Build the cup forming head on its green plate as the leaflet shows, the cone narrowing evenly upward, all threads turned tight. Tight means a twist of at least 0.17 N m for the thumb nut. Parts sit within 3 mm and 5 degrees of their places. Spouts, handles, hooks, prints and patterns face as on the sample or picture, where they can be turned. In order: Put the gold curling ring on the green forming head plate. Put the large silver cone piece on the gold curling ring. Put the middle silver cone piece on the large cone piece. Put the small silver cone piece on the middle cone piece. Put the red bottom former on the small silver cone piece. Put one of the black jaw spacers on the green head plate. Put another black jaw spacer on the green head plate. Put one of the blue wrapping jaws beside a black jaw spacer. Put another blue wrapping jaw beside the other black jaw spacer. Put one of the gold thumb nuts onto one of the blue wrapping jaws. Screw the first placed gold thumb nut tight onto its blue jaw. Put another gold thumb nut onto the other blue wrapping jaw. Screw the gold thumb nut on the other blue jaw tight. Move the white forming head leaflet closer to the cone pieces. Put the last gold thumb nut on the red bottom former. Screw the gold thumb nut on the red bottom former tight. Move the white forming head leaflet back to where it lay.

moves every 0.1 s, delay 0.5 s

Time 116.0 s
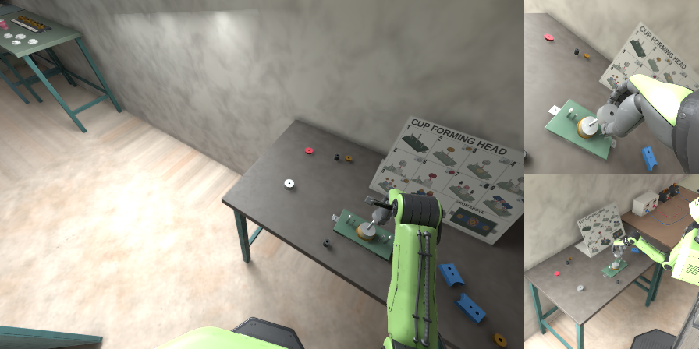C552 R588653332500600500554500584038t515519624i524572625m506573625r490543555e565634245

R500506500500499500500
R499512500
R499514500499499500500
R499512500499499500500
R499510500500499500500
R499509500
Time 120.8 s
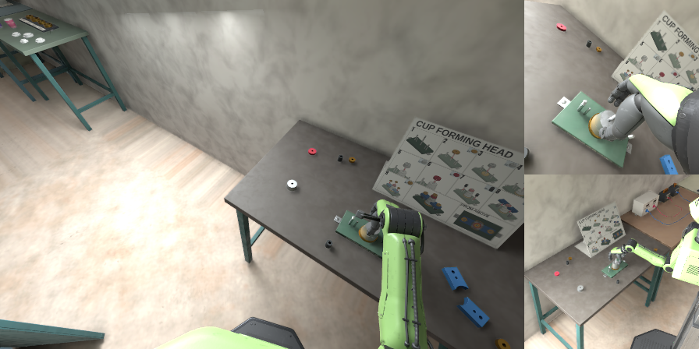C551 R587669333500600500550500587055t515511624i524582625m506582626r490540566e561636241

R502499498
R501500499
hold
hold
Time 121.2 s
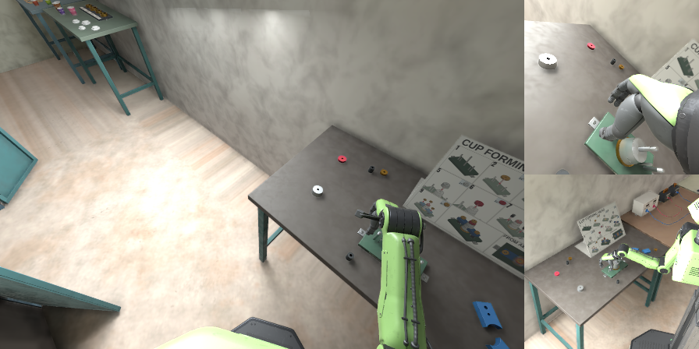C552 R587669333500600499550501587055t515511624i524582625m506582626r490540566e562636241

R499500501t500501500i500499500m500499500
R498502506500499500500
R496505513500497500500
R493508522500495500500
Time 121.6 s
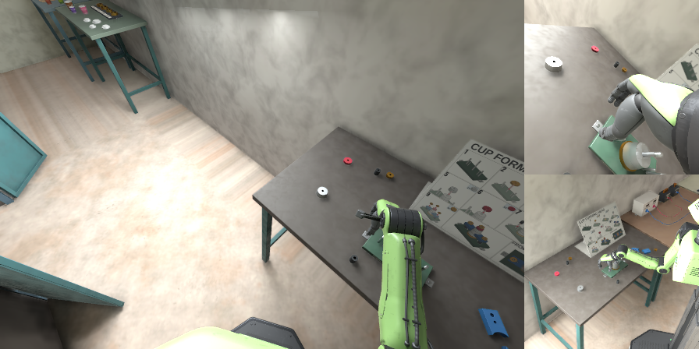C551 R588669333500600499550500587055t515511624i524582625m506582626r490540566e562636241

R489510529499493501500
R483510536499491501500
R479510541500490501500
R475509542501489501500
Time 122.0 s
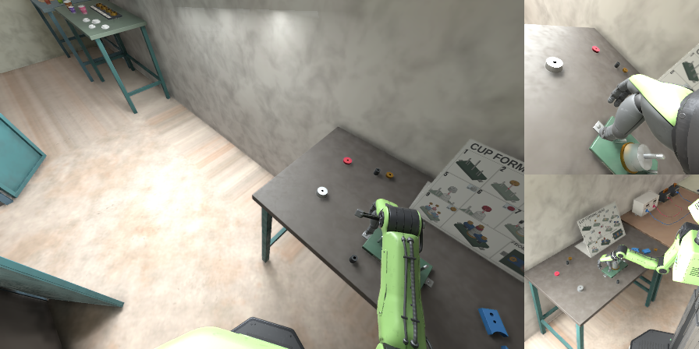C551 R587670335500600499548501588054t515512624i524581625m506582626r490540566e561636243

R472507541501488500500
R469504539501487500500
R467502537501488500500
R469500532501489500500
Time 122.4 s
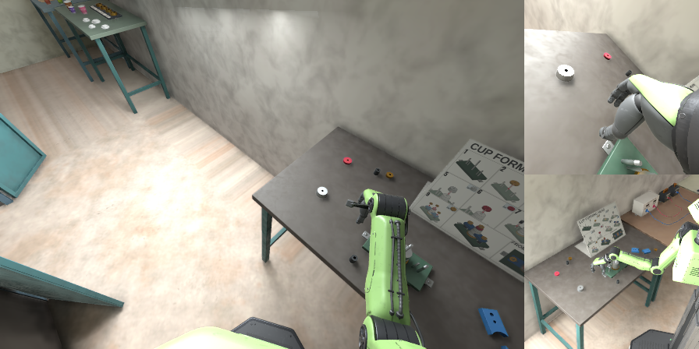C552 R581675349499600498537502593054t515512624i524581625m506581626r490540566e556633256

R473499526501490499500
R479499519501492499500
R485499512501495500500
R492499506501498500500
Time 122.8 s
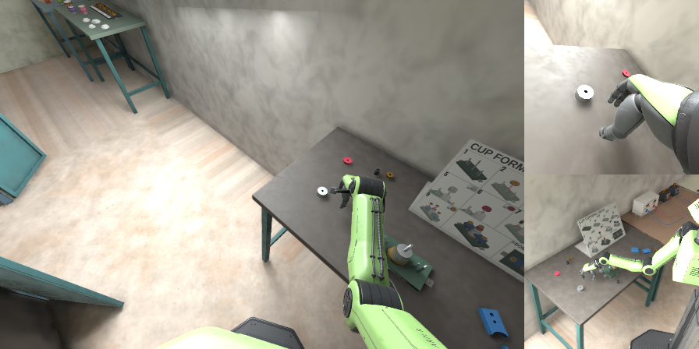C552 R568677366499600499521502598054t515512624i524581625m506581626r490540566e551626271

hold
hold
hold
R498505501
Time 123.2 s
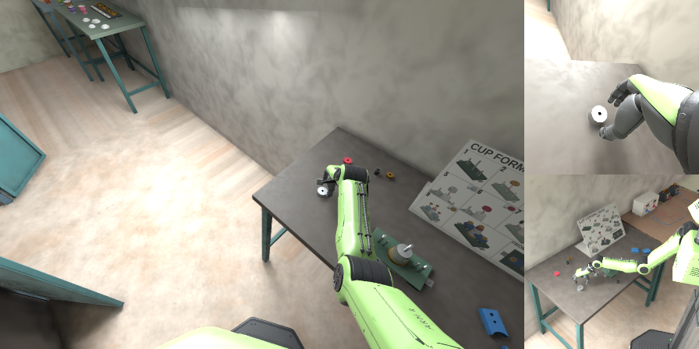C552 R560677374500600499510501600054t515512624i524581625m506581626r490540566e547621278

R497511502500499500500
R496517503
R496520503
R498518502
R499514500
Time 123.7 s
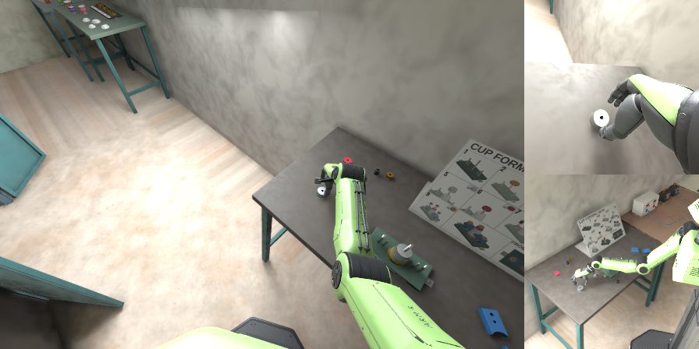C552 R559677375500600500509500600054t515512624i524581625m506581626r490540566e547621279

R500507500
hold
hold
hold
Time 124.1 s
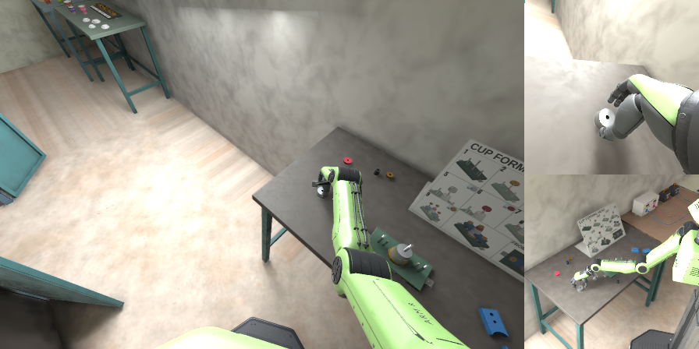C552 R557684376500600500508500600054t515512624i524581625m506581626r490540566e547619281

Rt500505500i500495500m500495500
hold
Rt499505500i500495500m500495500
Rt499504500i500495500m500495500
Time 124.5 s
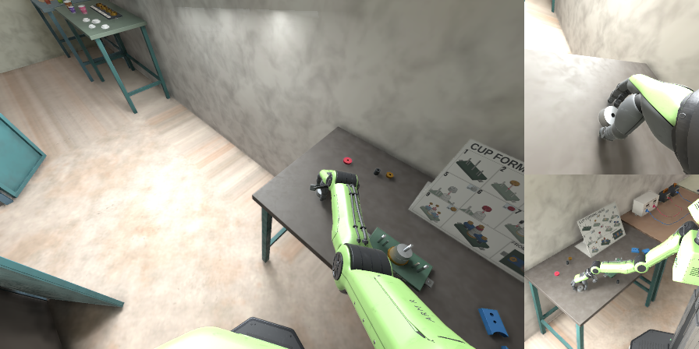C552 R557686376500600500508500600054t515512624i524581625m506581626r490540566e547618282

Rt500504500i500495500m500494500
Rt500504500i500495500m500494500
Rt500504500i500495500m500494500
Rt500499500i500495500m500500499
Ri500495500
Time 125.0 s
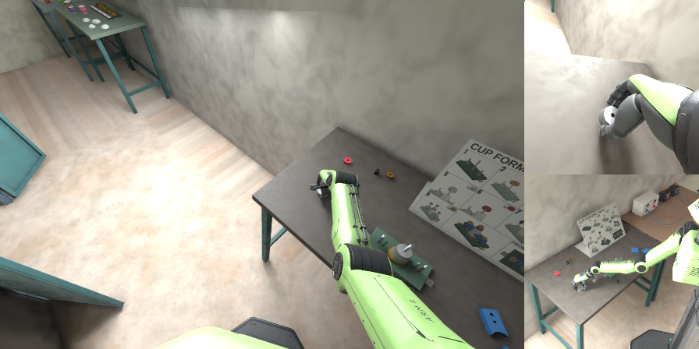C552 R557686376500600500508500600045t515517624i524576625m506577626r490540566e547618282

Rt500502500i499500500m500498499
Rt501511498i499498499m500494499r500500499
Rt501515498i499496499m500493499r500500497
Rt501512498
